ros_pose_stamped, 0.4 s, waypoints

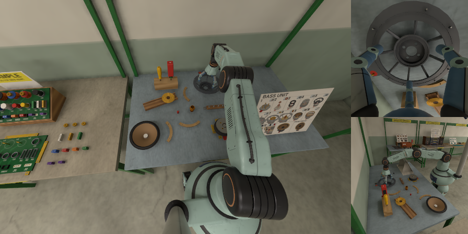R 704 -125 83, 5 -2 -100, -76 65 -5, 122, tips 0 -69 147, 60 35 147, -60 34 147. Base. Camera 34 203 751, 48 -5 -87, -10 -99 0
pose: {position: {x: 0.7040, y: -0.1246, z: 0.0825}, orientation: {x: -0.420, y: 0.907, z: -0.019, w: 0.022}}
gripper: {position: 0.1222}
thumb: {thumb_x: 0.0000, thumb_y: -0.0692, thumb_z: 0.1469}
index: {index_x: 0.0598, index_y: 0.0345, index_z: 0.1469}
middle: {middle_x: -0.0598, middle_y: 0.0344, middle_z: 0.1466}
base: {forward: 0.0000, left: 0.0000, turn_left: 0.000}

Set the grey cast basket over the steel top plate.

pose: {position: {x: 0.6986, y: -0.1219, z: 0.0215}, orientation: {x: -0.432, y: 0.901, z: -0.011, w: 0.015}}
gripper: {position: 0.1226}
thumb: {thumb_x: 0.0000, thumb_y: -0.0695, thumb_z: 0.1470}
index: {index_x: 0.0599, index_y: 0.0348, index_z: 0.1467}
middle: {middle_x: -0.0596, middle_y: 0.0344, middle_z: 0.1467}
base: {forward: 0.0000, left: -0.0003, turn_left: 0.000}
